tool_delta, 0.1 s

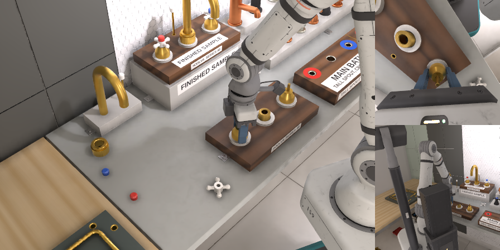R 114 840 794, 0 100 -1, 14 -1 -99, 42. Base. Camera 894, -2 71 70, 100 3 0

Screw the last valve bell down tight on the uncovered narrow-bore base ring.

R500500499500501561490 B500500500
